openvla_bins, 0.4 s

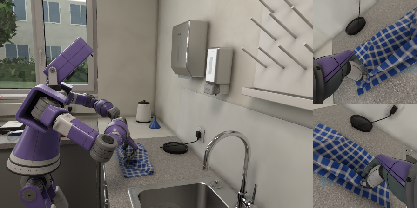R -173 312 1283, -32 93 20, 92 25 32, 6, tips 15 38 124, 21 59 125, 4 58 125, -12 54 122. L -246 272 1507, -28 95 11, -92 -23 -32, 0, tips 15 -44 124, 22 -51 126, 2 -47 124, -13 -47 122. Camera 1524, 4 -98 -19

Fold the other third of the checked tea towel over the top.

128 127 126 129 128 129 0 128 131 129 128 124 129 128 123 129 128 123 128 128 128 128 128 128 128 0 128 128 128 128 128 128 128 128 128 128 128 128
